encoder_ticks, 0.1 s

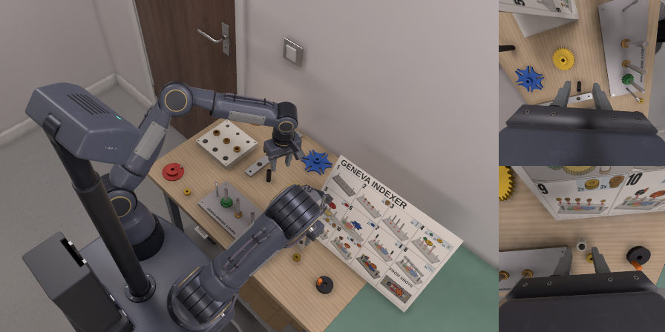R joints -3 37 -3 106 -28 40 22, 454 -203 65, 0 0 -100, 1 -100 0, 38. L joints -15 53 24 66 -37 78 -65, 540 -12 194, 0 0 -100, -94 34 0, 42. Torso joints 519. Base. Camera -132 -559 1292, 43 44 -79, 72 -69 0
2009,2472,2008,3255,1726,2506,2303,38,1873,2656,2321,2802,1627,2937,1309,42,519,0,0,2048

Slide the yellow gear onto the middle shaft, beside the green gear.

2009,2472,2008,3255,1726,2506,2303,38,1843,2764,2307,2636,1614,2973,1268,42,519,0,0,2048
